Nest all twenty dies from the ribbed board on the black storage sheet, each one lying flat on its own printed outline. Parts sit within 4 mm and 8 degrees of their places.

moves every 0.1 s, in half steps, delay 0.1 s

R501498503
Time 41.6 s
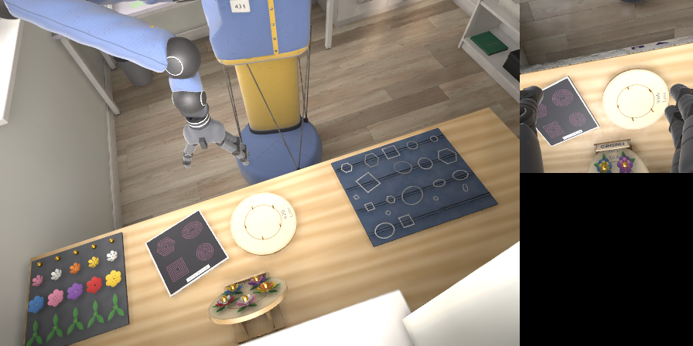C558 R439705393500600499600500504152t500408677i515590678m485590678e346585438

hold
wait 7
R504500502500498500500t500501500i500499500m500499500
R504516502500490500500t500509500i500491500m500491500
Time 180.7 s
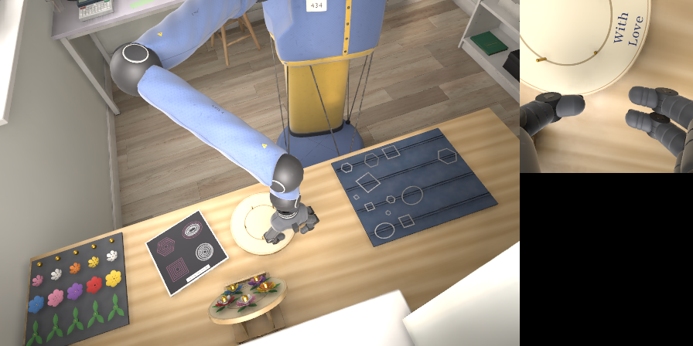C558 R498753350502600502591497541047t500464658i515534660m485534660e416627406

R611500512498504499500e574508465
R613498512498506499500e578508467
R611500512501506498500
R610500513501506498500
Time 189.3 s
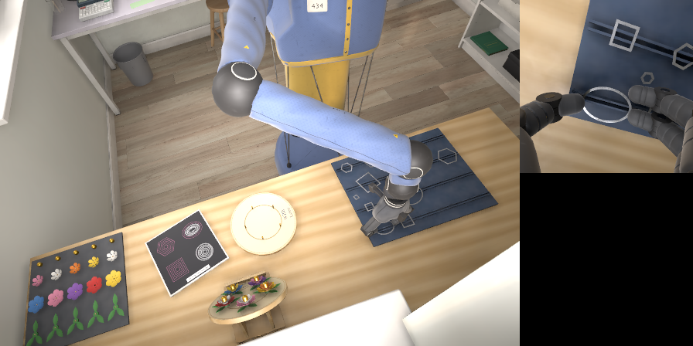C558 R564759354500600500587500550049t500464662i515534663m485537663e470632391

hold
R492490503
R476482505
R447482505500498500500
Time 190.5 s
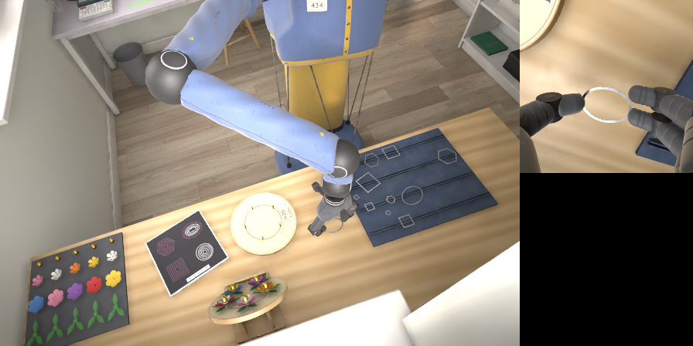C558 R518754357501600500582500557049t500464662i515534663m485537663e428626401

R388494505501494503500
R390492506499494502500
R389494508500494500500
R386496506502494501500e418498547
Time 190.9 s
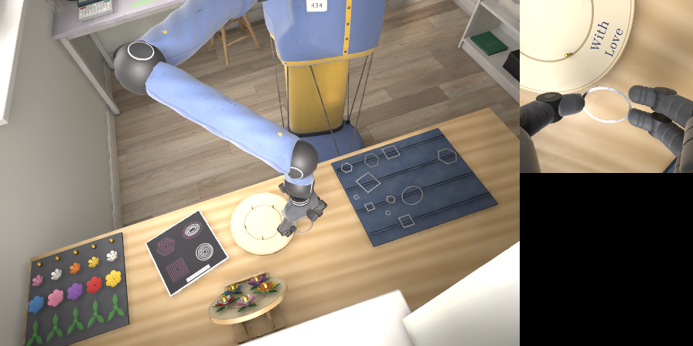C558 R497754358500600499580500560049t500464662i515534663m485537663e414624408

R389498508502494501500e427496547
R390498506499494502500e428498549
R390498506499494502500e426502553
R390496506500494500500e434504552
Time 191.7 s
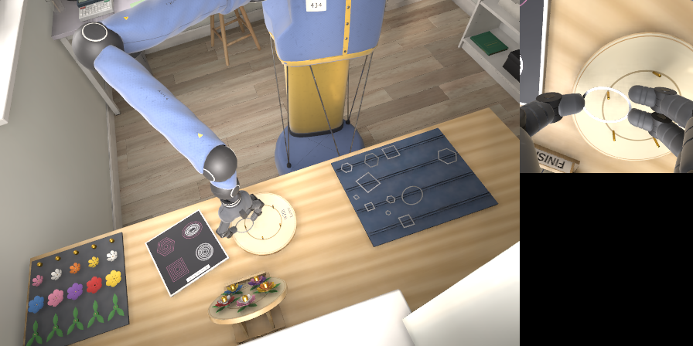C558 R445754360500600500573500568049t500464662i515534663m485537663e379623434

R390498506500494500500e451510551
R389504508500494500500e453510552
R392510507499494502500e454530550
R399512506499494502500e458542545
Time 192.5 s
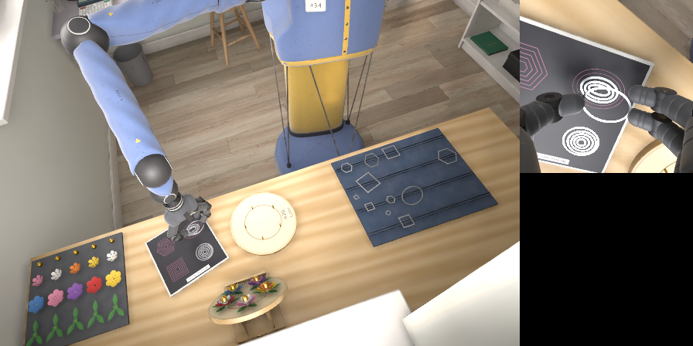C558 R405760362501600500567499574049t500464662i515534663m485537663e362631453

R492520503
R501510503
hold
hold
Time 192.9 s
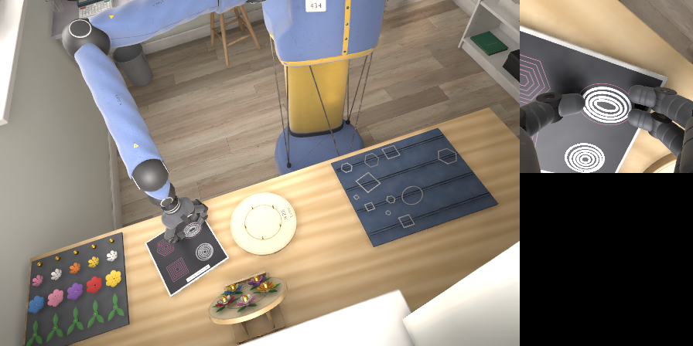C558 R403763362500600500567500574049t500464662i515534663m485537663e362632453

hold
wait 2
R504496502
R504496500
hold
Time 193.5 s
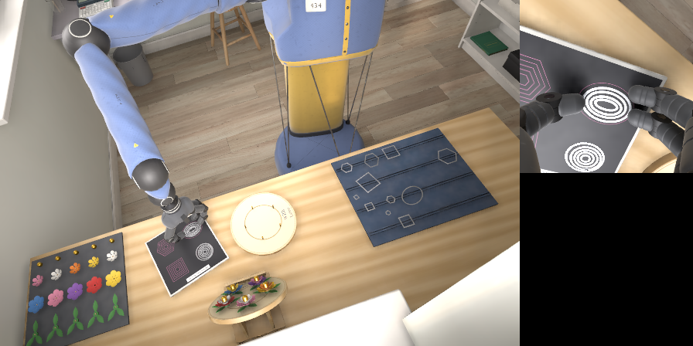C558 R404763362500600500567500574049t500464662i515534663m485537663e362632453

hold
hold
R498496504
hold
hold
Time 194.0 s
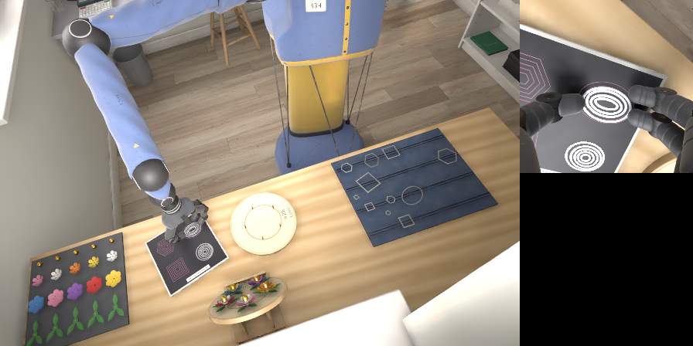C558 R404763362500600500567500574049t500464662i515534663m485537663e362632453

R501496503
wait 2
Rt500502499m500498500
Rt500501500m500499500
Rt500500501i500501501m500501501
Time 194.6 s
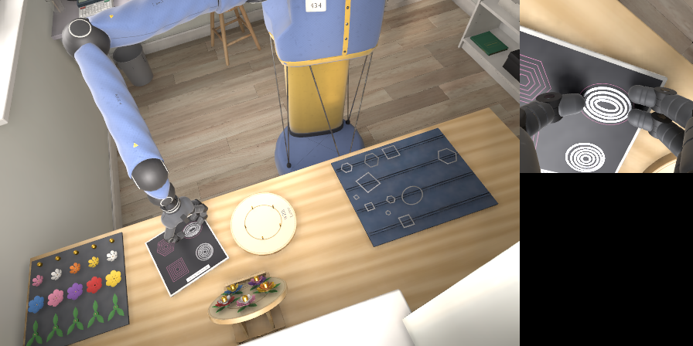C558 R403763362500600500567500574049t500464661i515534663m485537663e362632454

Rm500501501
R502492501t500499501
R502486501t500498502i500501501m500500501
R501482503t500498501i500502501
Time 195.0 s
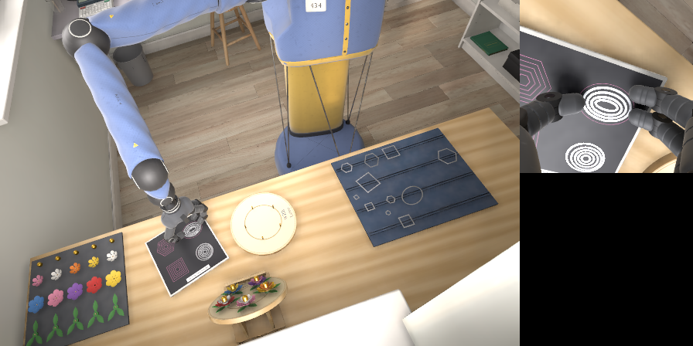C558 R403762362500600500567500574051t500463663i515535664m485538664e362632454

R503486503
hold
Ri500501500
hold
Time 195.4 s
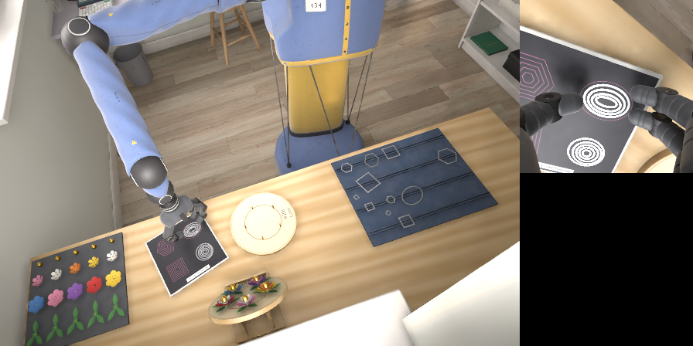C558 R403760363500600500567500574053t500462664i515537665m485538665e362632454

R504494502t500500498i500501500
R509486504t500502499i500499500m500498500
R523476508t500500499i500501500m500499500
R549470513500502500500t500501501i500499500m500498500e509486489
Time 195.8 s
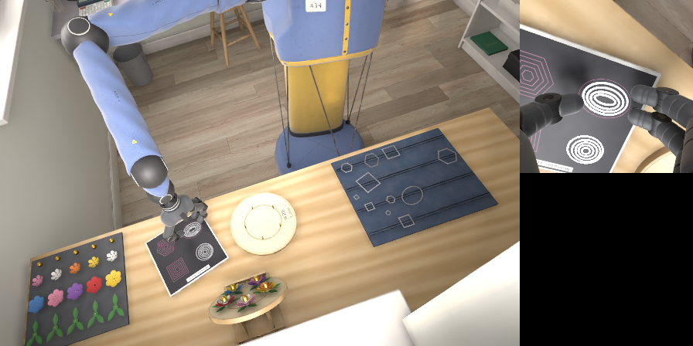C558 R405758363500600500567500574052t500462662i515537665m485537665e362631454

R577468519t500502500i500498499m500498499
R597472523500504500500
R604480526502504501500
R611484527502504501500e531492459
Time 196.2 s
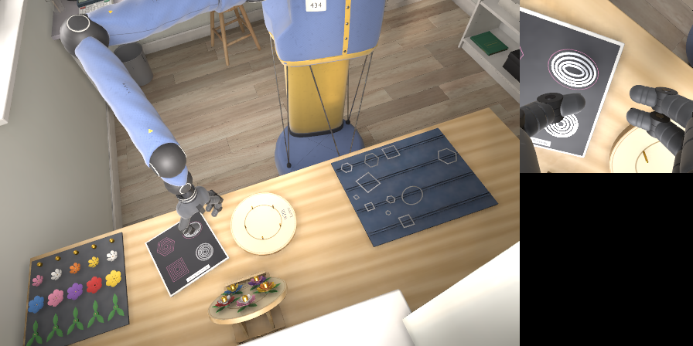C558 R421754366500600500569500573049t500464663i515535664m485535664e364628452

R612486528500504500500t500498500i500501499m500501499e534490458
R610490529501506498500e536492457
R610494529501506498500t500498499e541500452
R611496527501504498500e547500448
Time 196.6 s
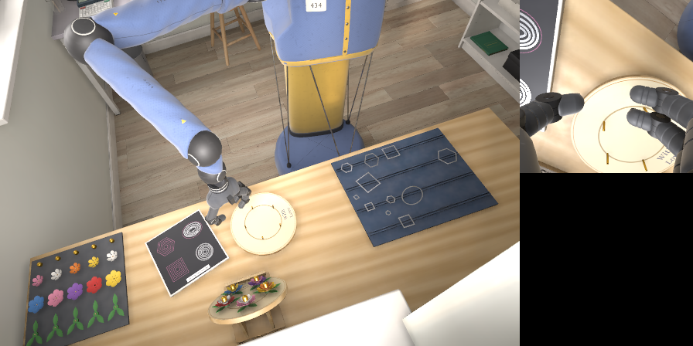C558 R447752372499600500572501570051t500462662i515536663m485536663e373626440

R611498527501504498500e546500450
R609498526501504498500e551502448
R611498527501504498500e557502446
R611496527500504500500e562504444
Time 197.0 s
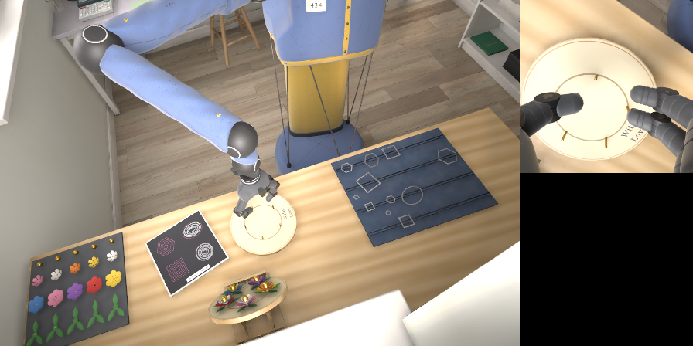C558 R468752377500600500574500568052t500462662i515536663m485536663e382625431

R610496529500506500500e565502446
R610498529e567506447
R609498526501504498500e571506448
R611498527501504498500e580506448
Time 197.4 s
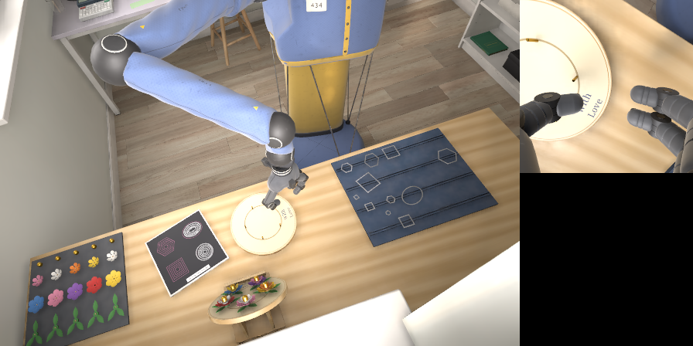C558 R494752383500600500576500565052t500462661i515536663m485536663e401625415

R611502527501504498500e581508450
R612502528500506500500e585512450
R611502527500506500500e588512454
R611500527498504499500e588512458
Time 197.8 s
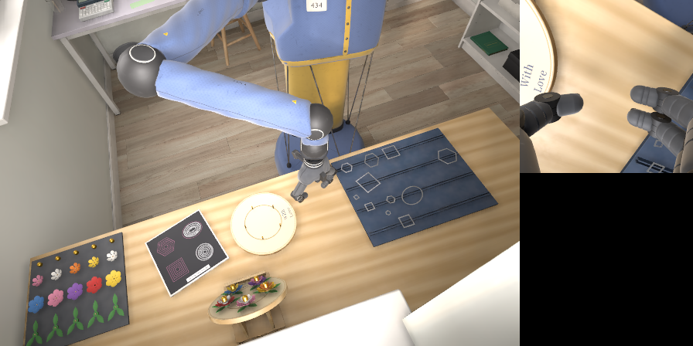C558 R518753388499600501579500561052t500462661i515536663m485536663e420626404

R612500528499504497500e591514462
R610502529501504498500e594512465
R609504526501504498500e599514469
R602504525500504500500
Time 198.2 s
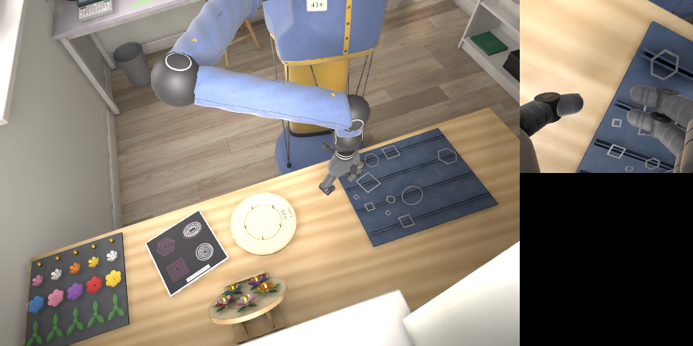C558 R541754393500600501581500559052t500462661i515536663m485536663e441627396

R596508525500504500500
R579512519498504499500
R559514515
R535516511499502497500
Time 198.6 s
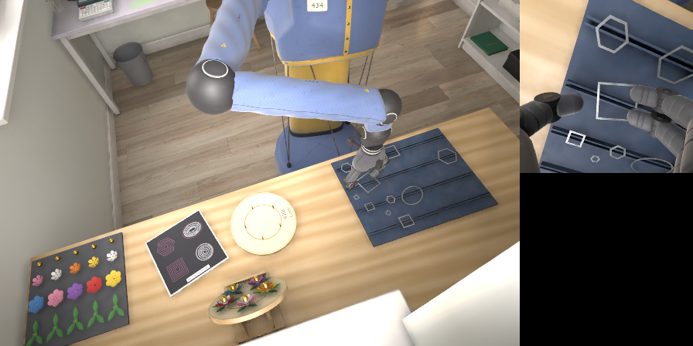C558 R558757397500600500582500557052t500462661i515536663m485536663e458631392

R516516507
R505510502e504506500
R502502501500500500500
hold
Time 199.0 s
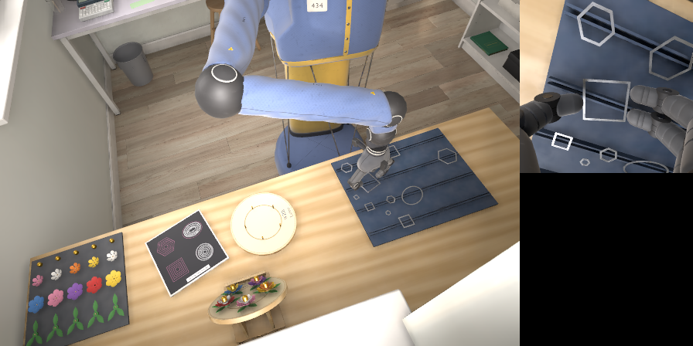C558 R560759397500600500583500556052t500462661i515536663m485536663e460633392

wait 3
R501498503
R500500504
hold
hold
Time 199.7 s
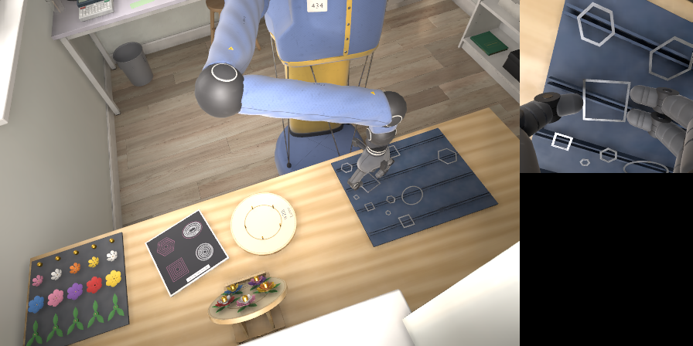C558 R560759398500600501583499556052t500462661i515536663m485536663e460633392

hold
R502504501
R502512501
R501512503
R501508503
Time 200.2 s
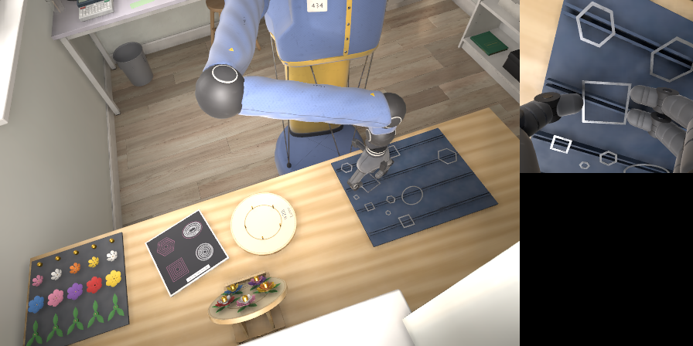C558 R560761398500600501583499556052t500462661i515536663m485536663e460634392

hold
hold
Rt500503498i500498497m500498498
R502504501t500503500i500499500m500499500
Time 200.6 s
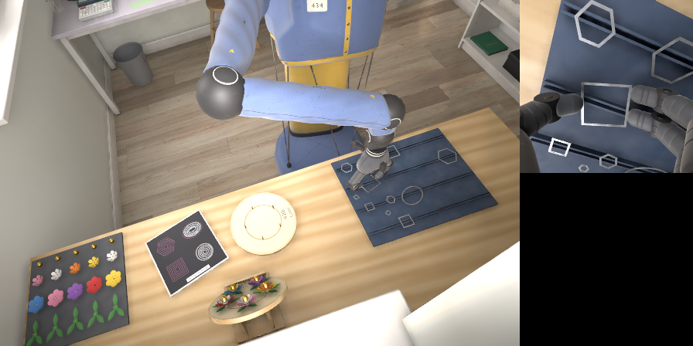C558 R560762398501600500583499556051t500462661i515536663m485536662e460635391

Rt500504499i500498500m500498500
Ri500498500m500498500
hold
hold
R502500501i500499500
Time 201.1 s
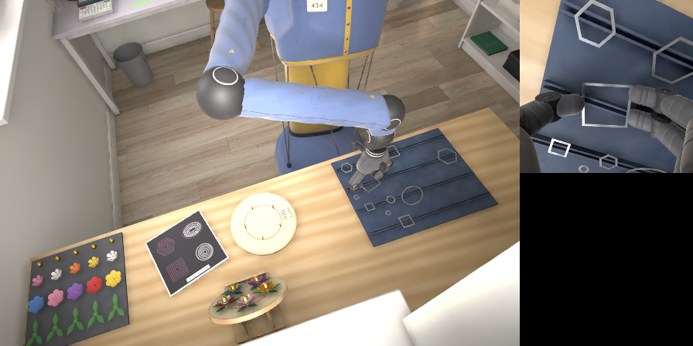C558 R560762398501600500583499556049t500463660i515534662m485535662e460635391

R502490501
R501480503
R501482503t500503499i500499499m500497499
hold
hold
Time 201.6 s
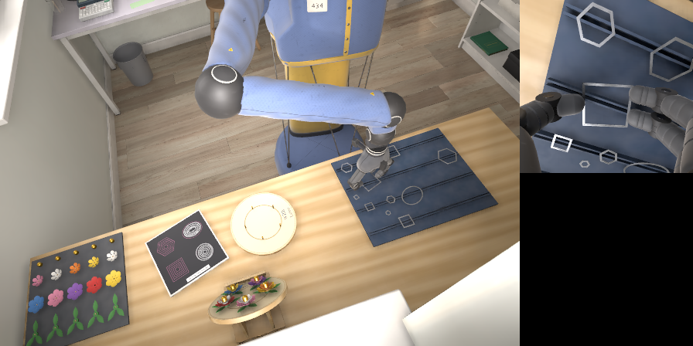C558 R560760398501600500583499556049t500464660i515535662m485536662e460633392

hold
R502492501
R504488502
R511488505500506500500
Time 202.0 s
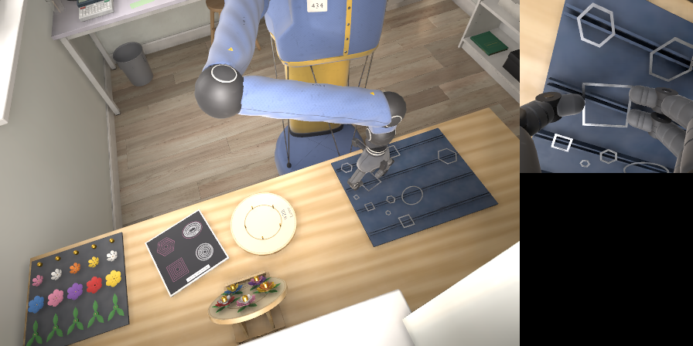C558 R560759398500600500583499556049t500464660i515535662m485536662e460633392

R520490509500512500500
R532494512499520502500e538482497
R538498512499526502500e549470498
R538504512499528502500e543486497
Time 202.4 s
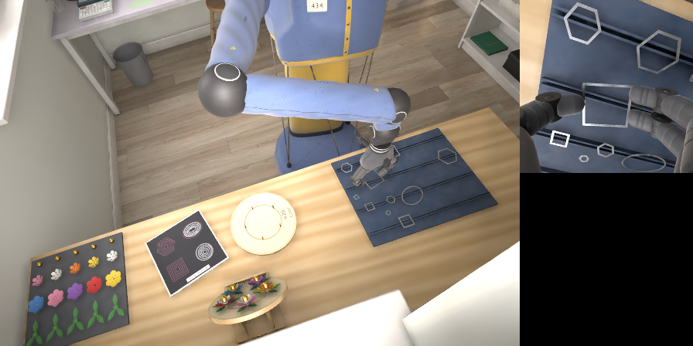C558 R563758399500600500587499549049t500464660i515535662m485536662e464631391

R528510510500526500500e529512498
R516514507500522500500e514518498
R507514503498516499500
R503512503
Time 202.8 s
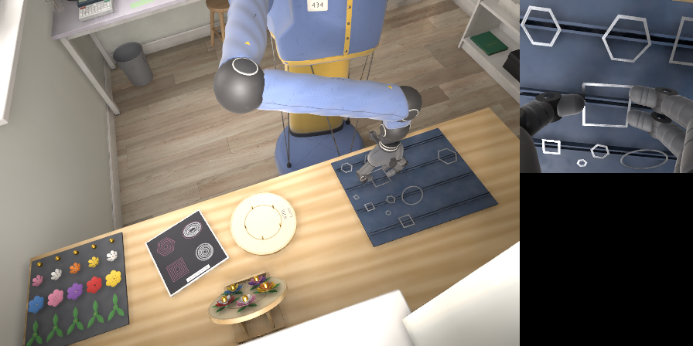C558 R570760401500600500595500530049t500464660i515535662m485536662e472631391

R501506503
R501502503
hold
hold
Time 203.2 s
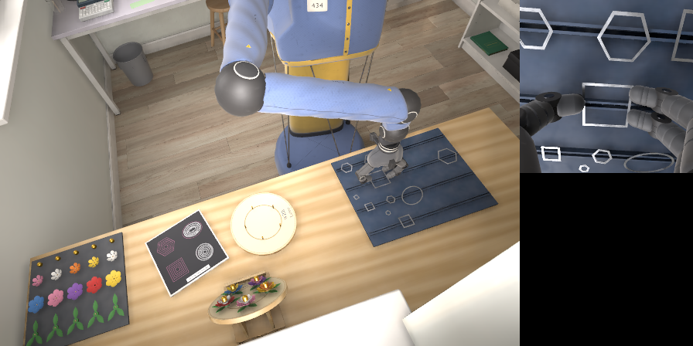C558 R570762401500600500596500529049t500464660i515535662m485536662e472632391

hold
R502496501t500502499m500498499
R502494501t500501500i500501500m500499500
Rt500499501i500501501m500501501
R501496503
R501488503t500499501
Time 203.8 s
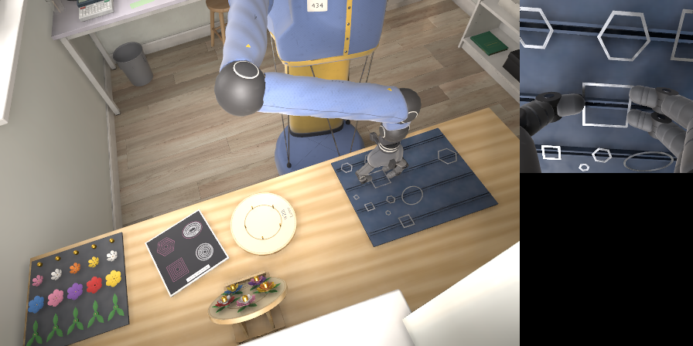C558 R570761401500600500596500529050t500463661i515536663m485536662e471632391

R503480503t500499501
hold
R502494501
Ri500501500
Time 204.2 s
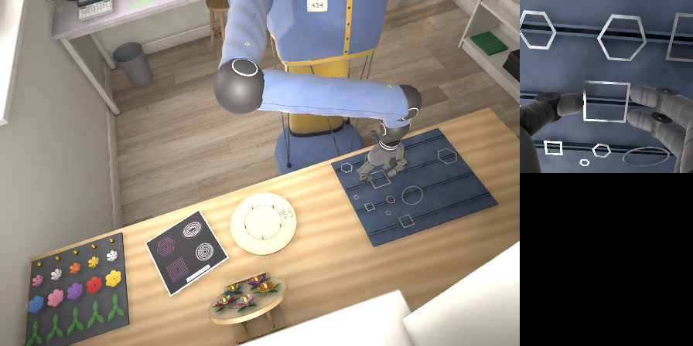C558 R570759401500600500596500529051t500462662i515536663m485537663e471630391

hold
R499496502t500505496i500496497m500495497
R495488498t500512496i500488497m500488497
R488478488m500488498
